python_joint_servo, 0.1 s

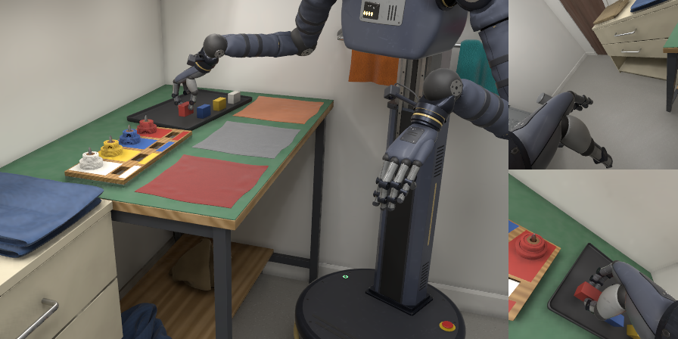R joints -36 34 37 113 14 -76 62, 269 -603 68, 0 0 -100, 29 -96 0, 19, tips 15 31 124, 24 65 125, 7 65 125, -10 41 57, -22 41 52. L joints -3 29 -2 124 21 -81 17, 454 287 114, 0 0 -100, -100 0 0, 96, tips 15 12 123, 21 -106 124, 4 -106 125, -13 -107 122, -28 -104 102. Torso joints 776. Base. Camera 1400 845 596, -65 -66 -38, -71 70 0
right.servo_j([-0.630, 0.597, 0.645, 1.974, 0.242, -1.325, 1.084])
right.gripper.move(0.019)
right.move_thumb(0.015, 0.031, 0.124)
right.move_index(0.024, 0.065, 0.125)
right.move_middle(0.007, 0.065, 0.125)
right.move_ring(-0.010, 0.041, 0.057)
right.move_little(-0.022, 0.041, 0.052)
left.servo_j([-0.049, 0.510, -0.027, 2.169, 0.371, -1.410, 0.303])
left.gripper.move(0.096)
left.move_thumb(0.015, 0.012, 0.123)
left.move_index(0.021, -0.106, 0.124)
left.move_middle(0.004, -0.106, 0.125)
left.move_ring(-0.013, -0.107, 0.122)
left.move_little(-0.028, -0.104, 0.102)
torso.move(0.776)
base.move(0.000, 0.000, 0.000)

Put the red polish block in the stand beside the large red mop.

right.servo_j([-0.593, 0.640, 0.630, 2.042, 0.248, -1.427, 1.100])
right.gripper.move(0.004)
right.move_thumb(0.017, 0.050, 0.118)
right.move_index(0.022, 0.054, 0.122)
right.move_middle(0.006, 0.056, 0.121)
right.move_ring(-0.010, 0.042, 0.056)
right.move_little(-0.021, 0.041, 0.052)
left.servo_j([-0.047, 0.510, -0.028, 2.167, 0.371, -1.411, 0.302])
